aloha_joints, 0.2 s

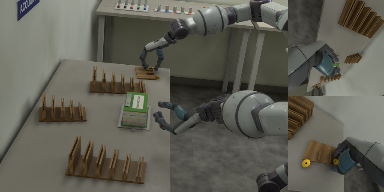R joints 89 83 -76 99 59 -41 40, 703 -598 26, 3 0 -100, 98 -18 3, 34, tips 21 31 153, 34 85 154, 9 85 154. L joints 127 68 -126 136 1 -37 -103, 654 165 150, 80 -59 12, -18 -5 98, 22, tips 21 -37 153, 30 -80 155, 6 -79 155. Torso joints 405. Base. Camera 710 1671 907, 1 -91 -42, -100 -5 8
[2.211, 1.194, -2.198, 2.382, 0.010, -0.648, -1.792, 0.19, 0.021, -0.037, 0.153, 0.030, -0.080, 0.155, 0.006, -0.079, 0.155, 1.548, 1.452, -1.320, 1.728, 1.031, -0.722, 0.703, 0.28, 0.021, 0.031, 0.153, 0.034, 0.085, 0.154, 0.009, 0.085, 0.154, 0.405, 0.000, 0.000, 0.000]

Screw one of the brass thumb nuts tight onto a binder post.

[2.211, 1.193, -2.197, 2.381, 0.011, -0.648, -1.792, 0.19, 0.021, -0.037, 0.153, 0.030, -0.080, 0.155, 0.006, -0.079, 0.155, 1.547, 1.450, -1.322, 1.725, 1.037, -0.722, 0.699, 0.29, 0.021, 0.031, 0.153, 0.034, 0.085, 0.155, 0.009, 0.087, 0.155, 0.405, 0.000, 0.000, 0.000]
